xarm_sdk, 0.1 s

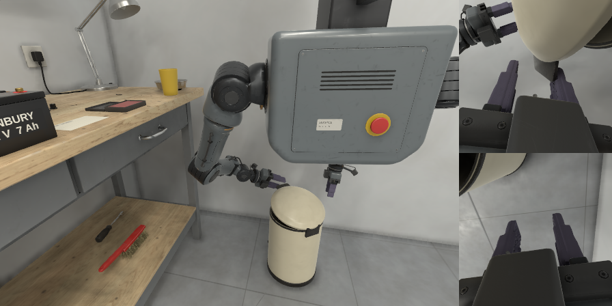R 500 -204 386, -8 10 -99, 99 -14 -9, 45. L 483 50 443, 22 -90 -38, 29 43 -86, 45. Base. Camera -579 200 1052, 92 9 -39, 9 -100 -3
right.set_servo_cartesian([500.2, -203.5, 386.3, -174.7, -4.8, 81.5])
right.set_gripper_position(404)
left.set_servo_cartesian([482.9, 50.3, 443.4, -113.7, 20.9, -175.2])
left.set_gripper_position(405)
base.move(0.0, 0.0, 0.0)

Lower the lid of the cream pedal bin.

right.set_servo_cartesian([499.9, -203.9, 386.4, -174.7, -4.8, 81.5])
left.set_servo_cartesian([490.4, 54.3, 403.7, -115.7, 16.8, -172.4])
base.move(-0.1, 0.0, 0.0)
